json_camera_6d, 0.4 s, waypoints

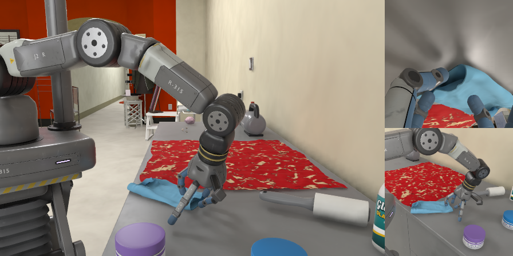R 13 163 695, -21 82 53, -80 -45 40, 36, tips 0 -10 123, 100 0 104, 0 40 123, -32 0 123. Camera 316, 0 -98 -19
{"arm": {"position": [0.013, 0.163, 0.695], "rotation": [-0.566, 0.341, -0.750, -0.798, -0.454, 0.396], "gripper": 0.036, "thumb": [0.000, -0.010, 0.123], "index": [0.100, 0.000, 0.104], "middle": [0.000, 0.040, 0.123], "ring": [-0.032, 0.000, 0.123]}}

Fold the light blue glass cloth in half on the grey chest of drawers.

{"arm": {"position": [0.001, 0.164, 0.706], "rotation": [-0.563, 0.340, -0.753, -0.804, -0.435, 0.405], "gripper": 0.036, "thumb": [0.000, -0.010, 0.123], "index": [0.100, 0.000, 0.104], "middle": [0.000, 0.040, 0.123], "ring": [-0.031, 0.000, 0.123]}}
